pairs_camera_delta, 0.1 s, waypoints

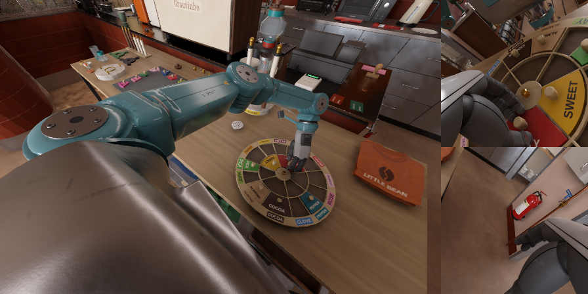R 490 413 79, 0 62 78, 95 -25 20, 96, tips 15 -12 123, 21 106 124, 4 106 125. L 272 60 569, 0 62 78, 12 -78 62, 26, tips 15 -27 125, 24 -67 126, 6 -67 125. Base. Head 52 52. Camera 521, 0 -62 -78

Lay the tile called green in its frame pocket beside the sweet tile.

R: position x=+0 y=+0 z=+0 thumb thumb_x=+0 thumb_y=+0 thumb_z=+0 | L: position x=+0 y=+0 z=+0 rotation rx=+0.0 ry=-0.3 rz=-0.4 grip=+1 thumb thumb_x=+0 thumb_y=+0 thumb_z=+0 index index_x=+0 index_y=+1 index_z=+0 middle middle_x=+0 middle_y=+0 middle_z=+0 | base forward=+0 left=+0 turn_left=+0.0 | head pan=-0.2 tilt=+0.0
